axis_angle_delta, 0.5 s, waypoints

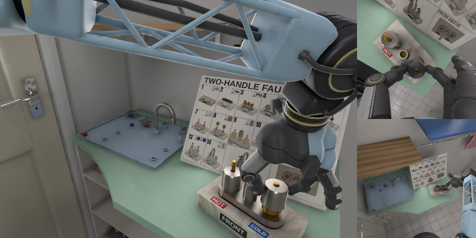R 641 -336 947, 24 13 -96, 56 -83 3, 41, tips 0 -33 176, 30 95 176, 0 31 178, -30 95 177. Camera 249 -393 1250, 72 56 -40, 61 -79 -1

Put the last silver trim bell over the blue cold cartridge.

position: 0.0 0.0 -1.3; gripper: 2.6; thumb: 0.0 1.4 -0.4; index: 0.0 0.0 -0.1; middle: 0.0 -2.1 -0.6; ring: 0.0 0.0 0.0
